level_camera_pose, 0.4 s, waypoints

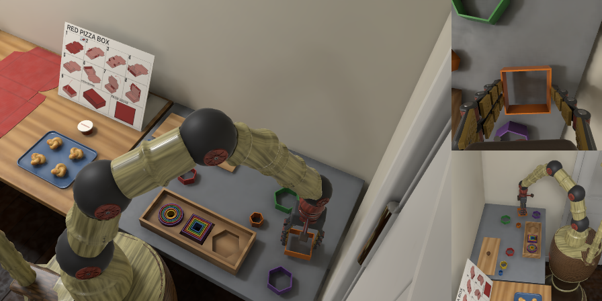R 234 1203 617, -1 100 0, 97 1 -26, 79. Base. Camera 1253, 0 78 63, 100 0 0
R558801404499600500597501474079 B500500500

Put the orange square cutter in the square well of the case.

R544787406499600500597501474074
